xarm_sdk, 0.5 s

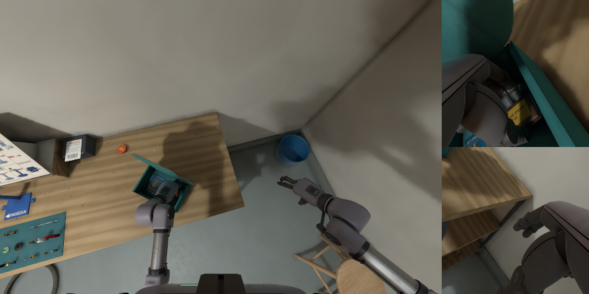R 278 -300 153, 8 8 -99, 76 64 11, 96, tips 15 -13 123, 26 105 124, 5 106 125, -11 40 67, -27 38 59. L 292 234 28, 5 11 -99, -91 41 0, 35, tips 15 -21 124, 23 -71 125, 5 -71 125, -12 -42 56, -28 -40 51. Base. Head 0 69. Camera 216 0 851, 36 0 -93, 0 -100 0
right.set_servo_cartesian([277.9, -299.9, 153.4, 173.6, -0.2, 130.4])
right.set_gripper_position(850)
right.move_thumb(14.8, -12.6, 122.9)
right.move_index(25.9, 105.2, 124.2)
right.move_middle(5.0, 106.1, 125.5)
right.move_ring(-11.2, 39.6, 66.5)
right.move_little(-27.1, 37.8, 59.4)
left.set_servo_cartesian([292.3, 233.7, 27.7, 179.9, 7.2, -114.4])
left.set_gripper_position(311)
left.move_thumb(15.1, -21.1, 124.1)
left.move_index(22.7, -71.4, 125.1)
left.move_middle(5.0, -71.2, 125.1)
left.move_ring(-11.7, -42.1, 56.2)
left.move_little(-27.6, -39.6, 51.0)
base.move(0.0, 0.0, 0.0)
head.move(0.1, 68.8)

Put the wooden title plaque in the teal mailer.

right.set_servo_cartesian([277.9, -299.8, 153.4, 173.6, -0.3, 130.4])
right.move_thumb(14.8, -12.6, 123.0)
right.move_index(25.8, 105.4, 124.2)
right.move_middle(5.0, 106.3, 125.5)
right.move_ring(-11.1, 39.6, 66.4)
right.move_little(-27.1, 37.7, 59.4)
left.set_servo_cartesian([292.0, 233.6, 19.6, 180.0, 7.3, -114.4])
left.set_gripper_position(183)
left.move_thumb(16.2, -33.0, 122.2)
left.move_index(22.2, -65.0, 124.2)
left.move_middle(5.0, -65.3, 123.5)
left.move_ring(-11.6, -42.6, 56.2)
left.move_little(-27.4, -39.7, 50.9)
head.move(0.0, 68.8)
